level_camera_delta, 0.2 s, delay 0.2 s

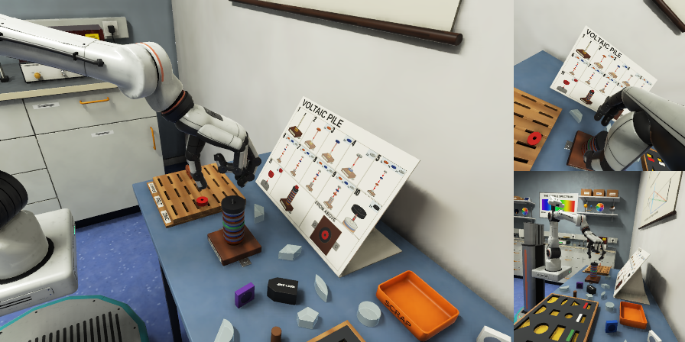R -71 406 634, 0 100 0, 96 0 29, 66, tips 21 23 177, 34 110 178, 9 110 178, -14 57 94, -30 55 85. Camera 576, 1 52 86, 100 -2 0

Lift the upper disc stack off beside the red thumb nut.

R526512463500505499499t500500500i500499500r500500500l500500500
